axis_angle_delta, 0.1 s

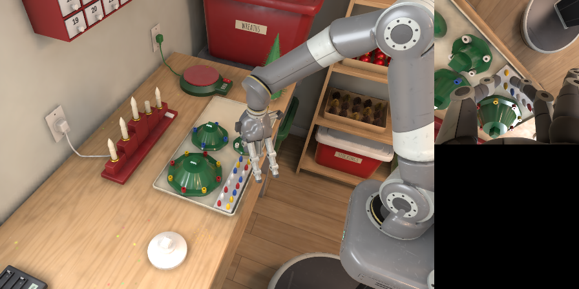R 498 -131 75, 0 0 -100, -71 71 0, 17, tips 0 -24 175, 30 121 160, 0 17 177, -30 121 160. Camera 322 626 896, 26 -65 -72, -92 -40 3

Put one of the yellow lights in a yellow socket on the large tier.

position: 0.0 0.0 0.0; rotation: 0.21 -0.46 -0.86 0.1; gripper: 1.5; thumb: 0.0 0.2 -0.1; index: 0.0 0.4 -0.3; middle: 0.0 -0.4 -0.2; ring: 0.0 0.4 -0.3
